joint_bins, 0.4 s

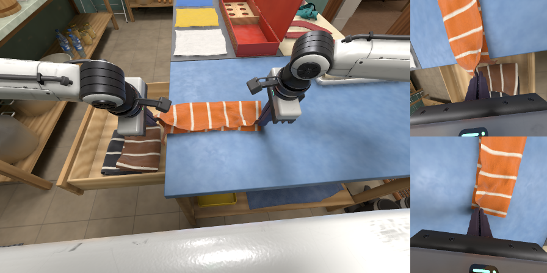R joints 94 52 -101 116 76 -77 -19, 465 -218 830, 23 -2 -97, 97 -7 23, 2. L joints 101 38 -112 119 63 -68 -6, 489 131 833, 44 -3 -90, -90 7 -44, 2. Torso joints 290. Base. Head -5 56. Camera 141 -6 1246, 56 -5 -83, -9 -100 0

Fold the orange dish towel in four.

124 119 130 107 148 124 112 5 128 128 128 128 128 128 128 4 128 128 128 128 128 128
